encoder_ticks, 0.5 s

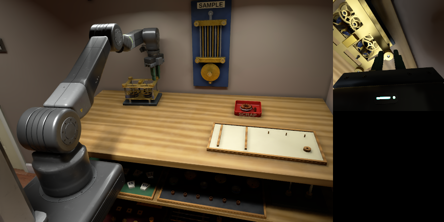R joints -2 76 17 0 87 115, 828 -35 119, 0 0 -100, 92 -38 0, 25. Torso joints 533. Base. Camera -381 -472 592, 84 27 -47, 27 -96 -8
2022,2916,2240,2049,3035,3355,25,533,0,0,2048

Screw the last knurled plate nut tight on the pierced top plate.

2023,2917,2238,2049,3036,3242,29,533,0,0,2048
